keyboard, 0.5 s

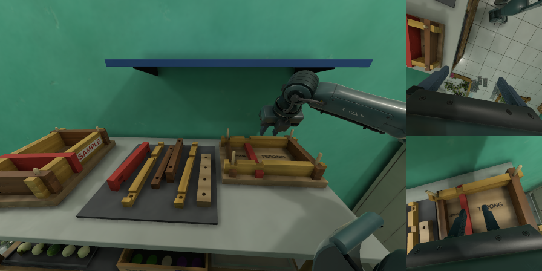R 240 234 469, 4 83 55, 100 0 -7, 36. L -534 83 86, 1 100 0, 6 0 -100, 110. Base. Camera 1239, 0 47 88, 100 0 0

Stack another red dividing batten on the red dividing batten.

R> a133 r1 s7 i1 e1
